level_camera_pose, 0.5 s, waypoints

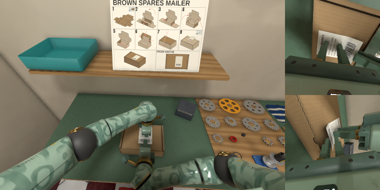R 16 630 260, 5 50 86, 4 -87 50, 13. L 24 643 332, 1 100 1, -7 1 -100, 27. Base. Head -6 45. Camera 737, 0 71 70, 100 0 0
R504658315505550586504413550013 L506661333501600501493501400027 B500500500 E500500

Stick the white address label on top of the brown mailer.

R515651306495555583498417555040 L506657331502600500492501400028 B501500500
